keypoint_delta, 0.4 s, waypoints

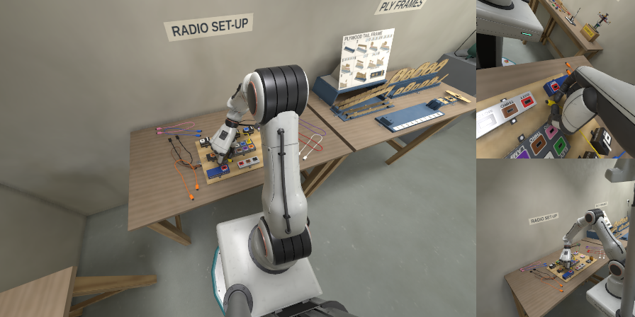R -57 688 483, 2 100 -2, -61 0 -79, 0, tips 24 51 154, 26 79 156, 9 64 90, -14 61 80, -32 59 73. Base. Camera 715, 0 81 58, 100 0 0

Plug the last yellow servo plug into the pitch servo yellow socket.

R501517498501500500501500500t501506498i501495497m500500500r499500500l500500500
